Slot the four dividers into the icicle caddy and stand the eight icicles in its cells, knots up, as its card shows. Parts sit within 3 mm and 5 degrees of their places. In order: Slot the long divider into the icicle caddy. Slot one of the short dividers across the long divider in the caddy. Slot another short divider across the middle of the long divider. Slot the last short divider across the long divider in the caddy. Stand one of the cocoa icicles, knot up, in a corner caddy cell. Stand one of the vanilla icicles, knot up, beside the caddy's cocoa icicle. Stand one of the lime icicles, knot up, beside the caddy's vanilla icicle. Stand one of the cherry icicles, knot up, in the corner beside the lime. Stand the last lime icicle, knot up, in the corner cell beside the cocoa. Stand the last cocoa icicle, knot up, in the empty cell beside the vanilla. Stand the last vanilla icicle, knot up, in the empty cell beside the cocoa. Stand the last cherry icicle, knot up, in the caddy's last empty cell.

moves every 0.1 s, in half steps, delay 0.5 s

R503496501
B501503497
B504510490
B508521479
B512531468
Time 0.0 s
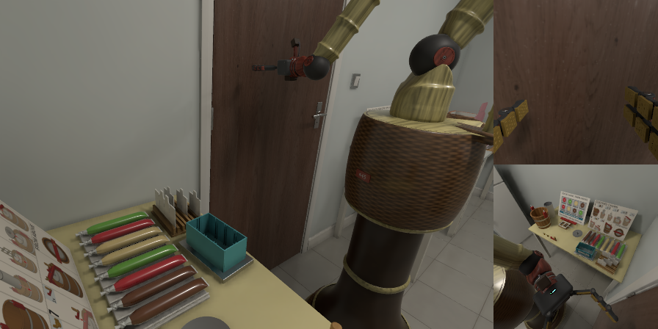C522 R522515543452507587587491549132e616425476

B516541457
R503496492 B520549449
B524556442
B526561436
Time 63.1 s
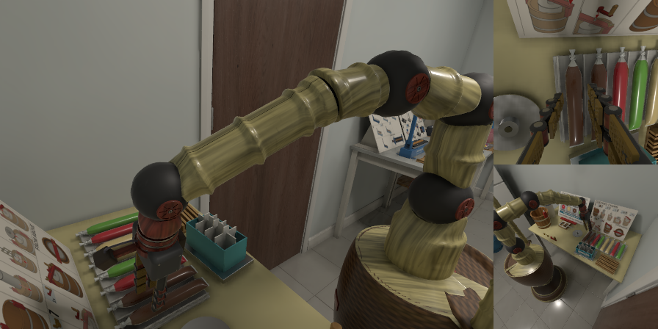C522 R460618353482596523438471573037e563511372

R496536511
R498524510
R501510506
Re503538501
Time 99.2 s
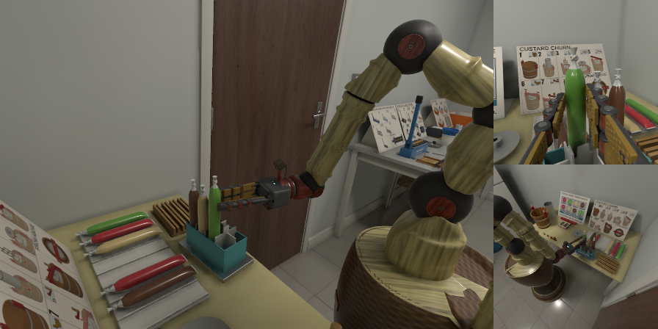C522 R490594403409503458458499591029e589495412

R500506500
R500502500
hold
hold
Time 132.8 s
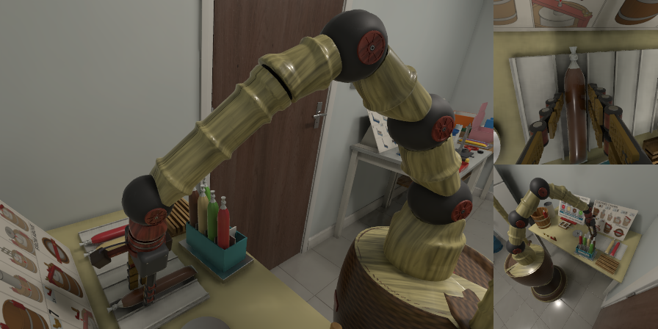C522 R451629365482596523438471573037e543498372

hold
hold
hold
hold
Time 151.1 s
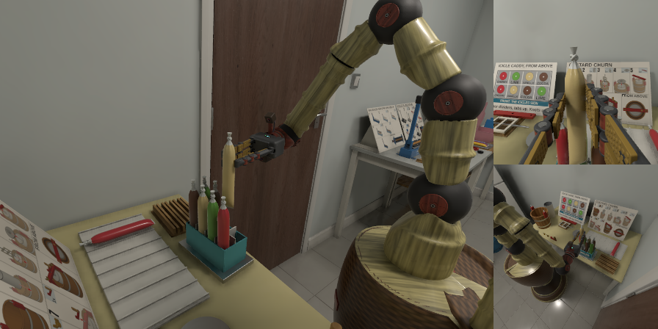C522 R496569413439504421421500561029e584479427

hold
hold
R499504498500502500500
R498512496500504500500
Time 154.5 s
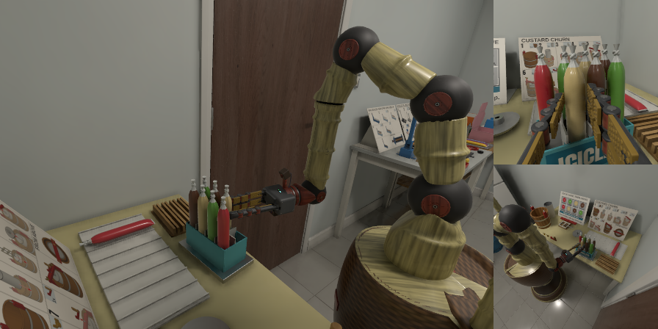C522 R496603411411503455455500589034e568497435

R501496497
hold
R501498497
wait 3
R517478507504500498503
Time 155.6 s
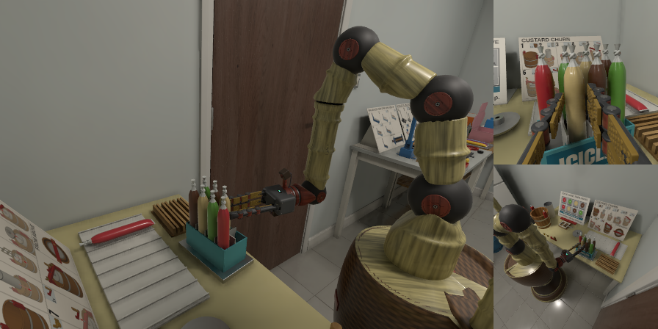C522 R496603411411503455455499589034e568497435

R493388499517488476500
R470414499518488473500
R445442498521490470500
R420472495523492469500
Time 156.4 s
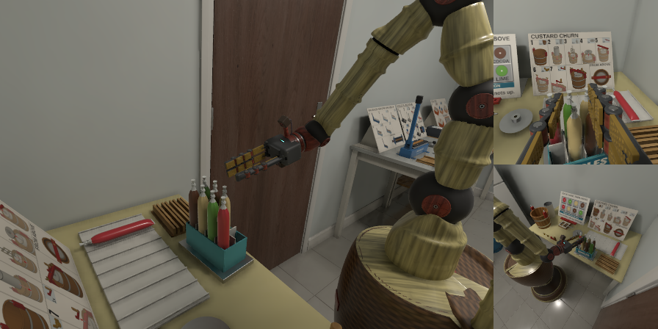C522 R497574413419531450446496584037e601470410

R413500491519494471500
R412508494521496470500
R409516495524496471500
R409528495527498474500
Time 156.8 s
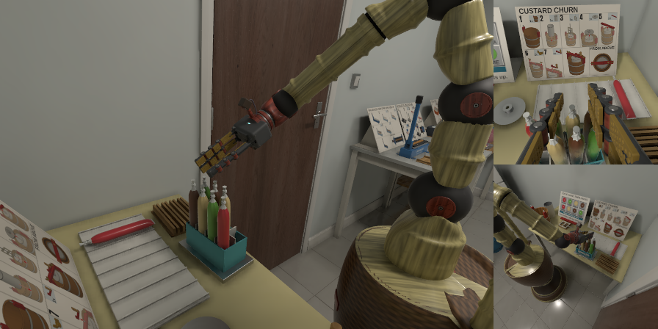C522 R478572411432556452440497580037e598467406

R410542497528500475500
R413558500532504478500
R418570504533506482500
R421578507535506485500
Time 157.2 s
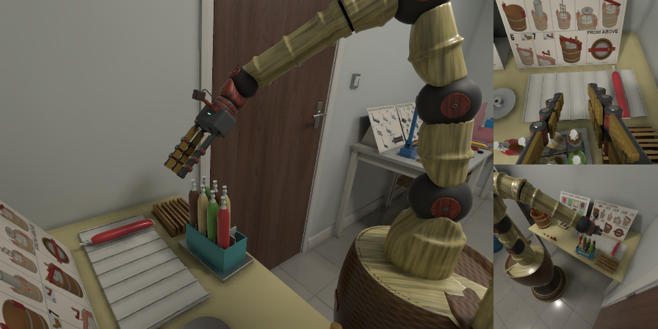C522 R460574409449576459436499577037e584470407

R426584507536506487500
R428586508536506487500
R428586508534506488500
R432582511533506491500
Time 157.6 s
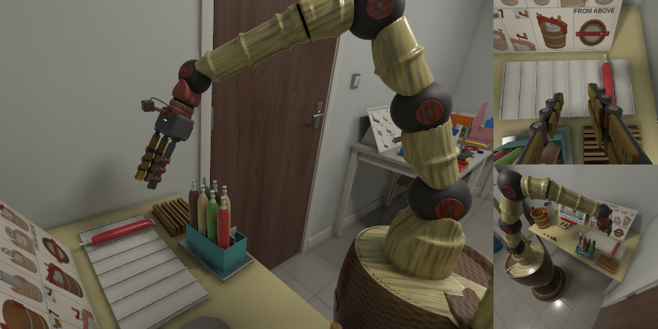C522 R441583409464590476436495576037e563479406

R438578510532506489500
R452562507527504491500
R468544507520504495500
R487520506
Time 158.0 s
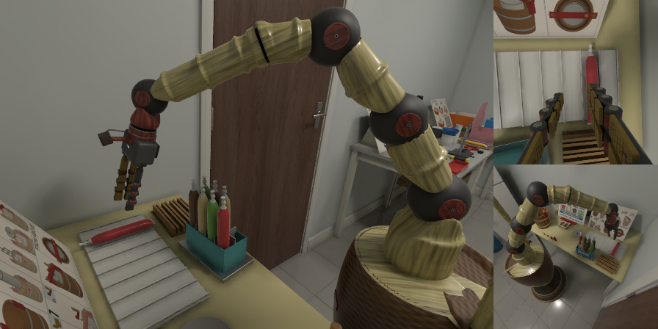C522 R425600410474597501437483576037e543493402

hold
hold
hold
hold
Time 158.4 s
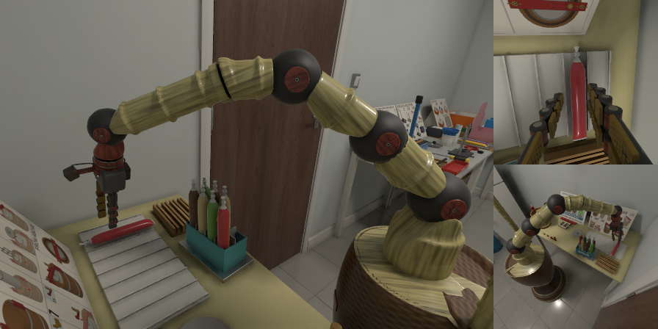C522 R412615411482596521438473573037e526513396

hold
hold
R504496503
hold
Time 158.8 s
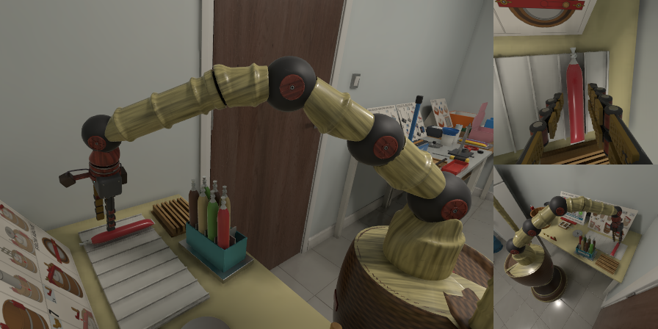C522 R411617412482596523439471573037e524516395

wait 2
R498514505
R495530509
R494546514
R494544514
R494536512500500500500
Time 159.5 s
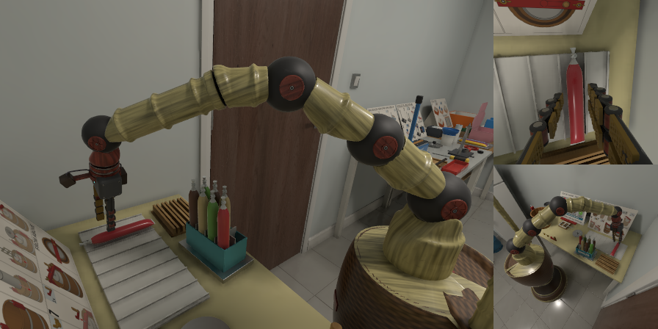C522 R411617412482596523438471573037e524516395

R497526508
R501512506
R502502504
hold
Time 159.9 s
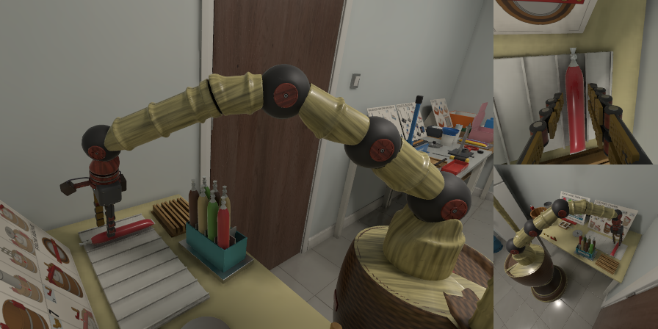C522 R409624414482596523438471573037e521520396

R503496501500500500463
hold
hold
hold
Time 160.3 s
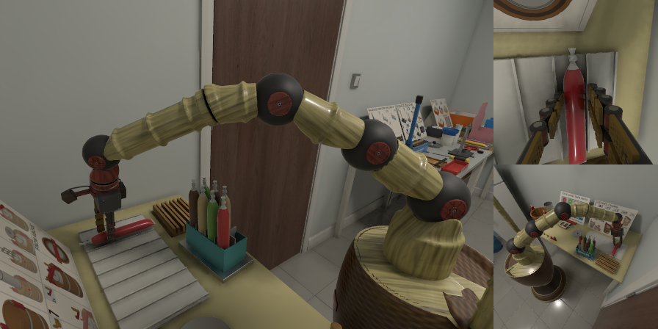C522 R408629415483596523438471573037e519524396

hold
hold
hold
hold
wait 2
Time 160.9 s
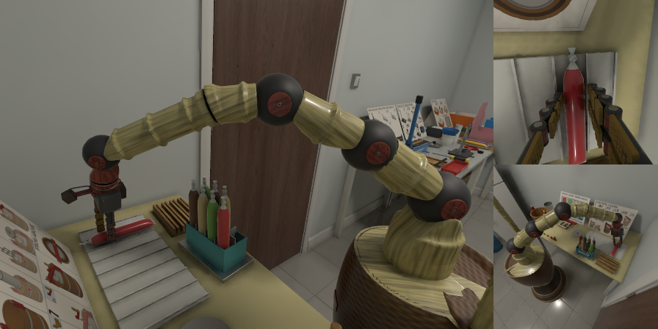C522 R408629415483596523438471573035e519525397

hold
hold
R504468500501500502500
R507438497502498504500
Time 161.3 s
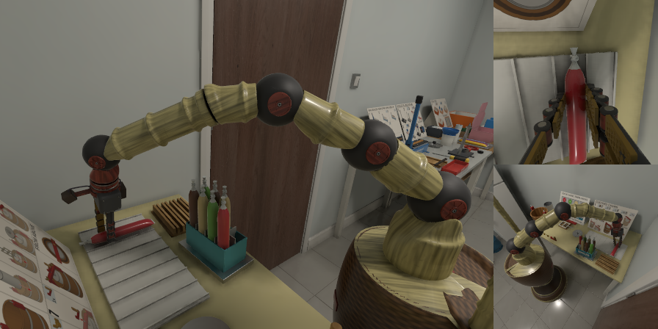C522 R408629415483596523438471573029e519525397

R518404487495498507500
R533394477486496509500
R544392467476494510500
R551396462469494509500
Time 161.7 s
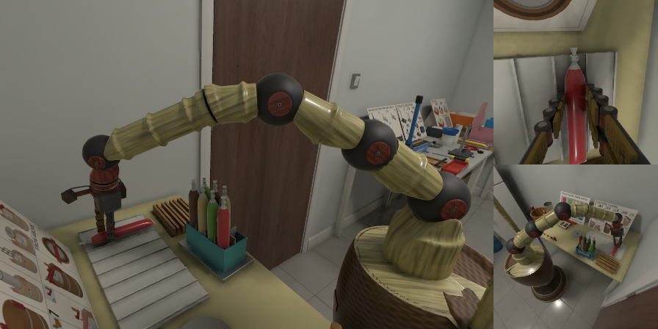C522 R408629415483596523438471573029e519525397

R553400459464494508500
R552400457465494510500
R555400458465492510500
R558400459463492511500
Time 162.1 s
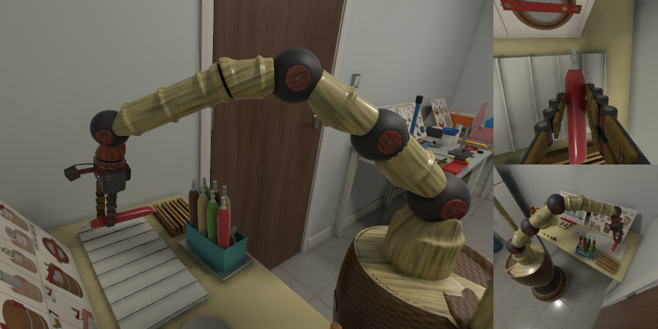C522 R412612411477596518438471573029e527512396

R562402463464492513500
R568404467465492515500
R575406472466492517500
R581410479467494518500
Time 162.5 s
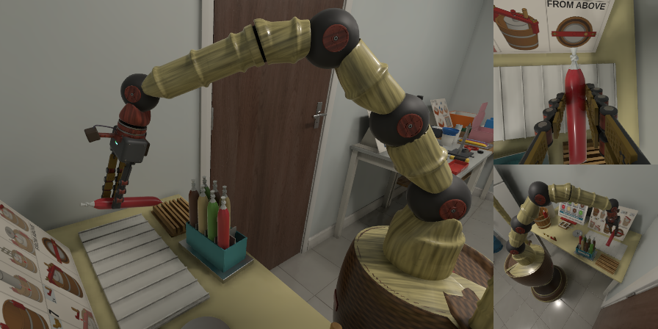C522 R423592403469595495437484576029e542494399

R586416485468494522500
R590420488469492524500
R593422490470492526500
R592424493470494526500
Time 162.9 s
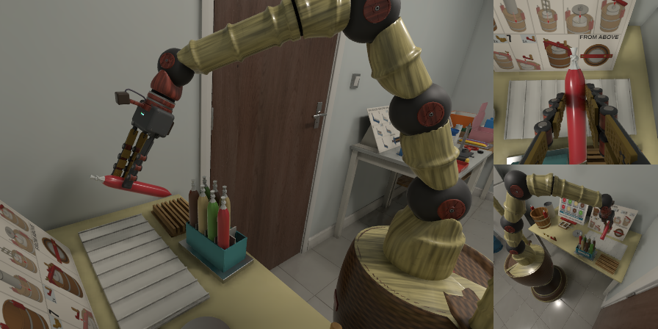C522 R435573395460587471434495575029e560481402

R596426496470494526500
R595430499470492526500
R597444508470492526500
R597462522470492526500
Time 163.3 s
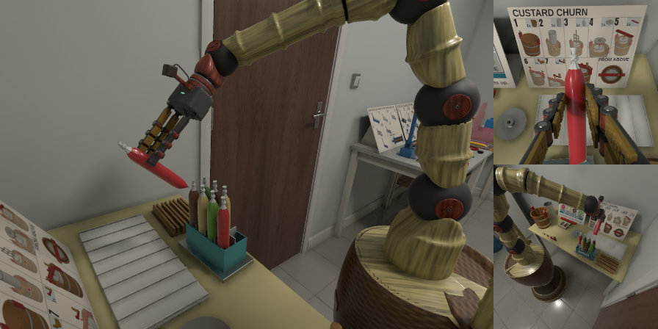C522 R453557392449572452432500573029e581471403

R598484537471490527500
R597500549471490527500
R596518556471490527500
R589532555472492525500
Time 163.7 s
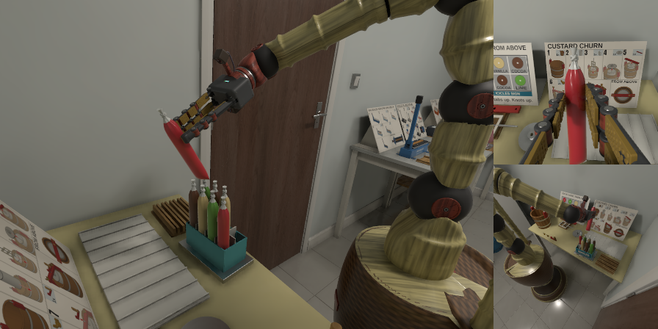C522 R471543391440550438429501570029e601466401

R566556539480492519500
R537578522486494513500
R515592508493496508500
R506596504495498504500
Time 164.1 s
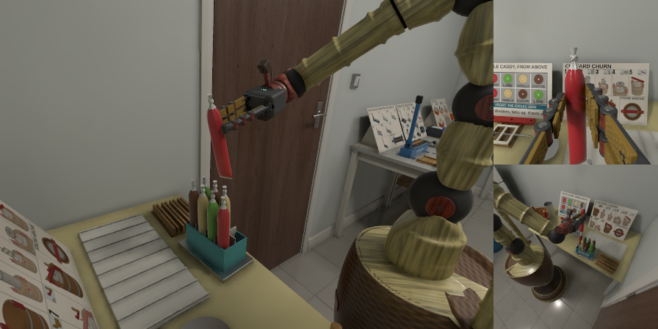C522 R491541399436525427425501566029e608466401

R504592500
R505588497498500501500
R504572498
R502554499499500503500
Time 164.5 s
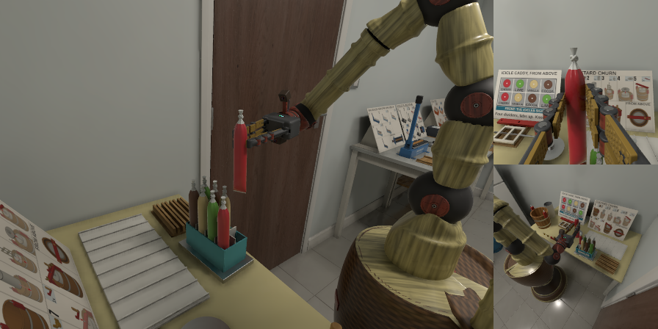C522 R502554406437507423423500563029e600470411

R502528499
hold
hold
hold
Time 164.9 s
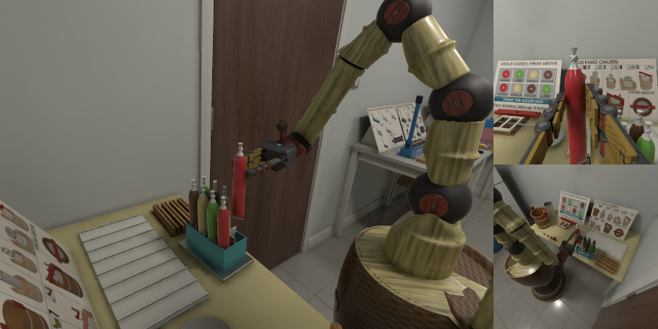C522 R503573406437504422422500563029e587478424

hold
hold
hold
hold
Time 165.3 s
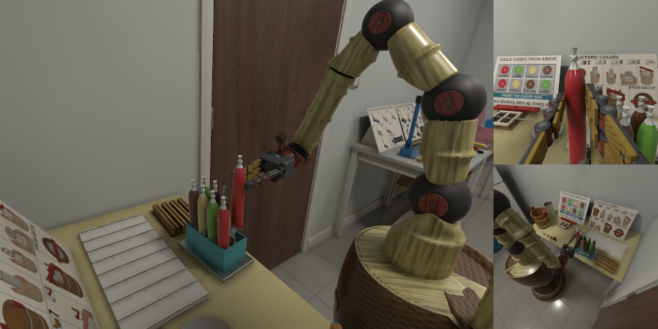C522 R503578406437504422422499563029e581482429

R501496497
hold
hold
hold
R503504501500502500500
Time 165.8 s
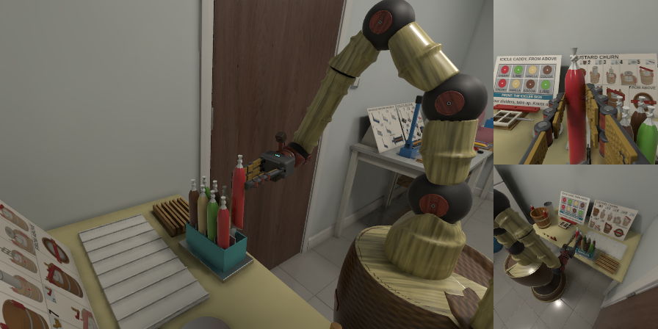C522 R503578406437504422422499563029e581482428

R504514500498504501500
R504520498
R502522499
R502522499502506499500
R504520498502514499500
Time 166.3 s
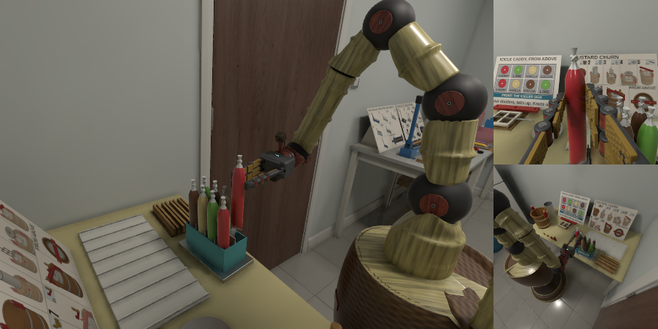C522 R503578406437504422422499563029e581482428

R506512495500526500500
R507508492500534500500
R506508490500540500500
R505512491500540500500
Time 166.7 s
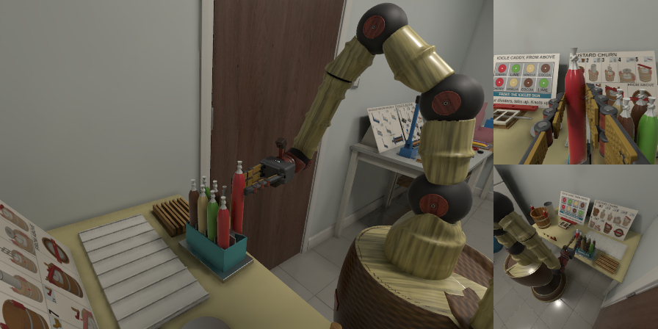C522 R503583406436503423423500564029e579485431

R504520494500536500500
R505526496500528500500
R504536498500516500500
R504542498
